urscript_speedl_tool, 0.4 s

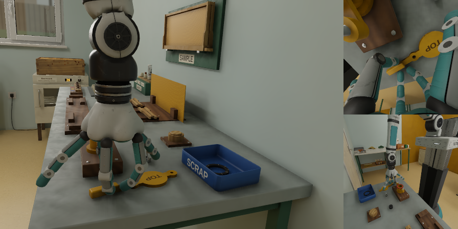R -93 237 432, 0 100 0, 58 0 -82, 26, tips 0 -20 144, 112 -37 129, 13 18 145, -13 17 145, -110 -36 131. Base. Camera 257, 1 24 97, 100 -6 0

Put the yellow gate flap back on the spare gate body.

speedl(in_tool([0.000, 0.000, 0.009, 0.00, 0.00, 0.00]), a=5)
rq_move(212)
set_thumb([0.000, 0.002, 0.000])
set_index([-0.002, -0.001, 0.001])
set_middle([0.000, 0.000, 0.000])
set_ring([0.001, -0.005, -0.004])
set_little([0.001, -0.001, 0.002])
set_base([0.000, 0.000, 0.000])
